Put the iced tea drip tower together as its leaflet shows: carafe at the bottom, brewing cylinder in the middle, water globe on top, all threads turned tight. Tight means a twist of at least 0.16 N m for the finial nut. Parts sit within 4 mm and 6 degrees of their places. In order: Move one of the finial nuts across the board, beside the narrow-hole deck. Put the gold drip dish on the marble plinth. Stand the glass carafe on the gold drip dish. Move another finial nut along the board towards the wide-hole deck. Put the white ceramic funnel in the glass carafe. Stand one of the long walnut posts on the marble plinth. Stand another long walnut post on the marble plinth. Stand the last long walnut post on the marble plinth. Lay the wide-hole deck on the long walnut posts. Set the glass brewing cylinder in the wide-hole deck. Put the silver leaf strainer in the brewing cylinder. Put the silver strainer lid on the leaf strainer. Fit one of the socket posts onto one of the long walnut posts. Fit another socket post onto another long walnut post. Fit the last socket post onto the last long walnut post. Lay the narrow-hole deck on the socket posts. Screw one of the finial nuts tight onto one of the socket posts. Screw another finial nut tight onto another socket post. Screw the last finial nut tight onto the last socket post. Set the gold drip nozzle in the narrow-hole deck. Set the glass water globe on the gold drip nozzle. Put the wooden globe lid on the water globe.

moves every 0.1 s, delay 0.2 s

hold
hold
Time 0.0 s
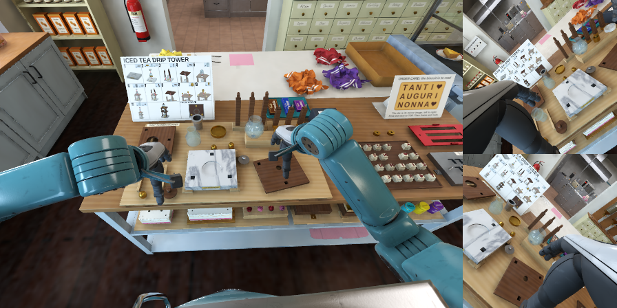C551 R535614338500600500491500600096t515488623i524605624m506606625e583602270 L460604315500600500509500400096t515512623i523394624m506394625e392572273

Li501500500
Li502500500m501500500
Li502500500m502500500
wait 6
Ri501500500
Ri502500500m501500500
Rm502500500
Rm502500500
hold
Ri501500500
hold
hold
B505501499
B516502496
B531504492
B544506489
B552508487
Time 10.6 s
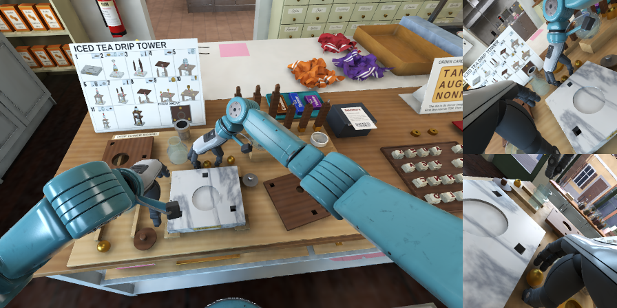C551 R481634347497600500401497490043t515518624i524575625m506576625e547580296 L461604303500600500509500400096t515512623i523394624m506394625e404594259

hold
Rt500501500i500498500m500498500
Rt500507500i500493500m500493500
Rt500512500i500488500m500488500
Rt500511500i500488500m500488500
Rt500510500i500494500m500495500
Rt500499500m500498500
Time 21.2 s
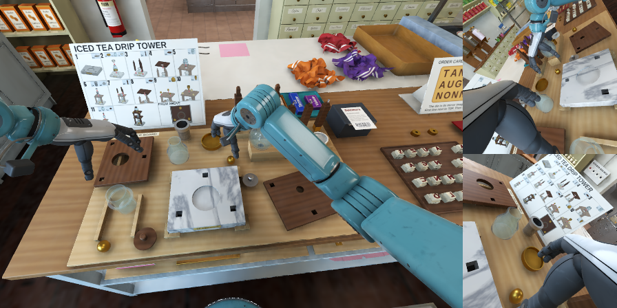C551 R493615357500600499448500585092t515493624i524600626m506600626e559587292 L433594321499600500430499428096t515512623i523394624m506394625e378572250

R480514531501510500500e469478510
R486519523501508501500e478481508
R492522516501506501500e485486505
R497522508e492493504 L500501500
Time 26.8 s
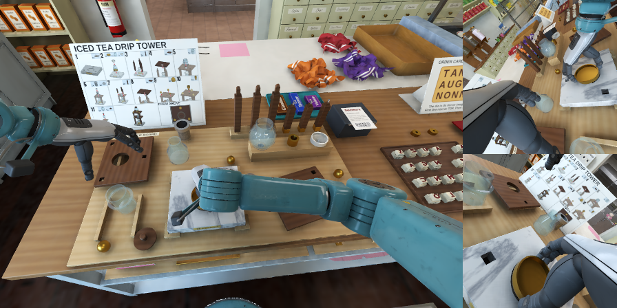C551 R483626315500600500464500593068t515506624i524589626m506589625e565590289 L433595321500600500430500428096t515512623i523394624m506394625e378572250

R500502500
R500503499
hold
R500500500500500500500
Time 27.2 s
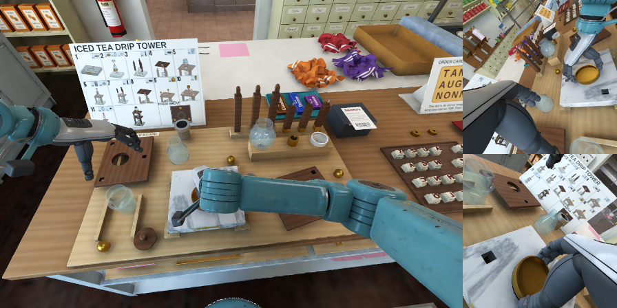C551 R483627315499600501464499593068t515506624i524589626m506589625e565590289 L433595321500600500430500428096t515512623i523394624m506394625e378572250

Rt502521499i499490500
hold
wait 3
Rt501519499i499492500m500491499 L503500505500501500500t500499500i500505501m500502500
Rt500508500i500497500m500496500 L507501511500502500500t500493501i500510501m500507500
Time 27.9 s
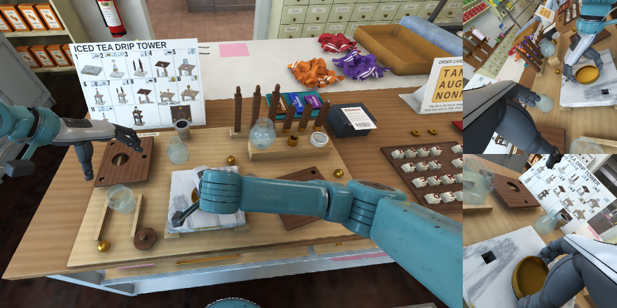C551 R483626315499600501464499593068t515505624i524589626m506589625e565590289 L433595321500600500430500428096t515512623i523394624m506394625e378572250

Rt500499500i500501500m500501500 L511501517500504500500t500488501i501514501m500512500
Rt500499500i500501500 L514501522500506500500t500485501i501512500m500512500
Rt500499500i500502500m500502500 L517502527500508500500t500487500i500511500m500512500
R500499500499500500500t500499500i500502500m500502500 L520503531501510500500t500489500i500504500m500512500
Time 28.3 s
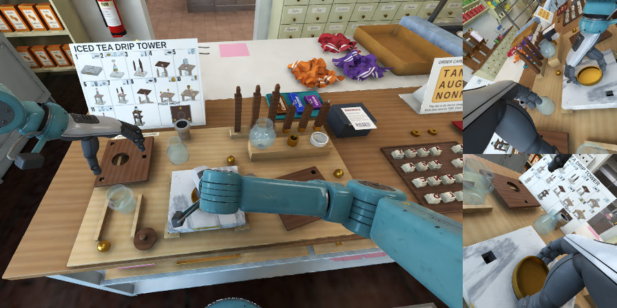C551 R483626315499600501464499593072t515503624i524590625m506590625e565590289 L437595328500600499426499433078t515500624i524409626m506405625e383574258

R500493500t500496500i500504500m500505500 L522504534501511500500t500494500i500504500m500505500
R501486500t500492500i500507500m500509500 L522505535500512500500t500496500i500503500m500504500
R504479501500498500500m500506500 L521506533500512500500t500494500i500503500
R508476502500496500500 L519508529501511500500t500499500
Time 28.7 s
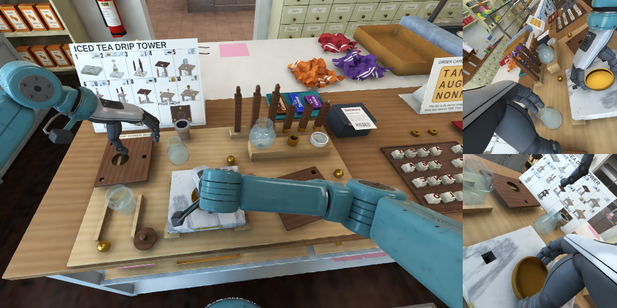C551 R483625315500600500464500593078t515500624i524594626m506594625e565589290 L445596340500600499418500443060t515490624i524415626m506415625e395573272

R514475504500495500500 L517510525501509500500t500495500i500503500m500503500
R522477506500494499500 L514511521501507501500t500502500i500500499m500501500
R532478509500491499500 L511513517501505501500i500499500
R541479511499489500500t500501500e547481502 L509515514501505500500
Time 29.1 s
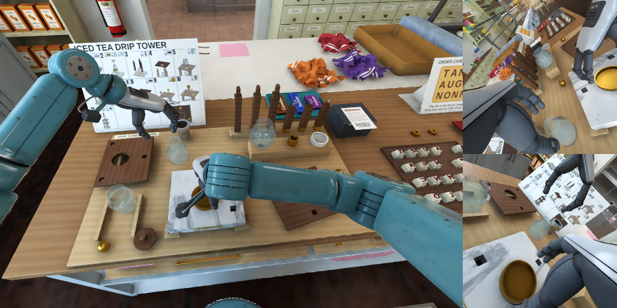C551 R489613317500600501457499590089t515495624i524599625m506599625e571585293 L454601353500600499409499458053t515486624i524419625m506418625e406571282

R549480513499487500500e557476496 L506516510501504500500
R554481514499485500500 L504517506500503500500
R556483514500484500500 L502516502500502500500
R557485515500484500500 L500513500
